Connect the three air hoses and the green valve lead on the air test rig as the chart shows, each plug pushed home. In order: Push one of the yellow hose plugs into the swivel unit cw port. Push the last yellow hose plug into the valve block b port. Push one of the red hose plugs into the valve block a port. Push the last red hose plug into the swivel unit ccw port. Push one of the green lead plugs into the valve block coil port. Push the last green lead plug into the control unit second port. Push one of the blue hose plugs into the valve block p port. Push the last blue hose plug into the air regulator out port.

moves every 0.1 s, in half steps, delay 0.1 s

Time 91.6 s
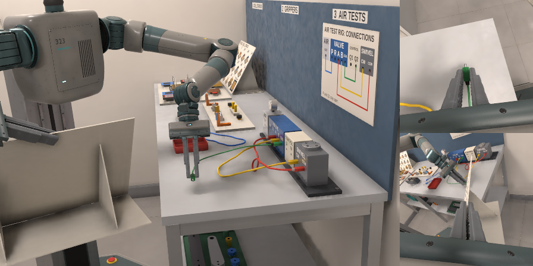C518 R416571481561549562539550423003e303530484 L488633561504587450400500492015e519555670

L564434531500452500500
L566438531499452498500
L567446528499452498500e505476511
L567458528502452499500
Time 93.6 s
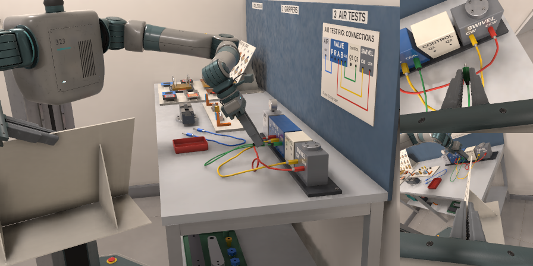C518 R416571481561549562539550423003e303530484 L544618582549587494488500401015e520550671

L559526525499462498500
L550534520499470498500e494514474
L536538514500480500500
L520534510
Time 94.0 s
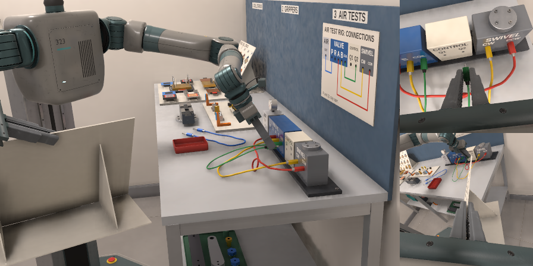C518 R416570481561549562539550423003e303530484 L553623585550587505509500400015e520553667

hold
L502508504
L501500502499500498500
hold
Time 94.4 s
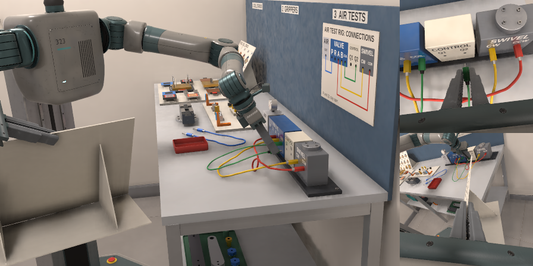C518 R416570481561549562539550423003e302530484 L555626586550587506512500401015e519554666

hold
L512500503
L526502503
L534510506
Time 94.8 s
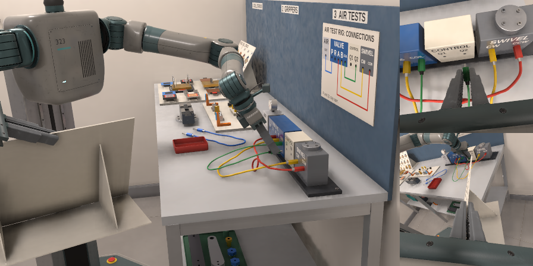C518 R416571481561549562539550423003e303530484 L556627586550586506512500401015e519555666

L534518506
L529518506
L525514506
L522506505
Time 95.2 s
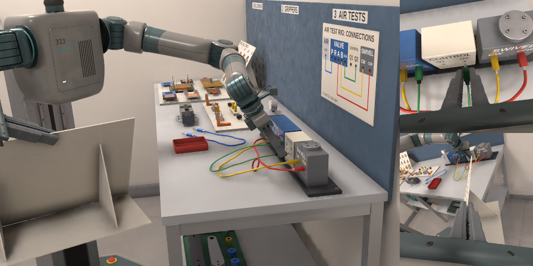C518 R416571481561549562539550423003e303530484 L562629586550587506512500401015e519555666

L520502506
L522498505
L527498505
hold
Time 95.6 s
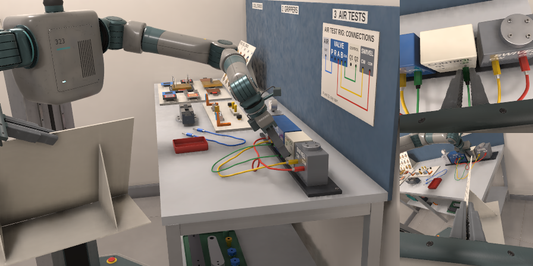C518 R416570481561549562539550423003e303530484 L564630586549587506512500401015e519556665

hold
L511498504
L504498503
L499498503
